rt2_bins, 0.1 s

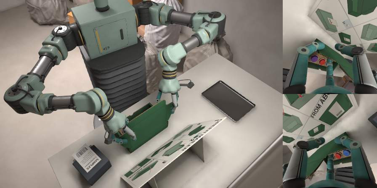R 566 -131 167, 33 34 -88, -80 -40 -45, 34, tips 0 -24 147, 21 11 147, -22 15 147. L 523 88 167, 42 -19 -88, 89 -7 44, 34, tips 0 24 146, 23 -11 147, -22 -13 147. Base. Camera 960 -227 937, -58 24 -78, 44 89 -5

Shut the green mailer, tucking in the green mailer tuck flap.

0 128 127 128 132 133 116 198 128 128 128 128 128 128 129 128 128 127 128 128 122 129 141 200 128 128 128 127 128 128 128 128 127 128 128 128
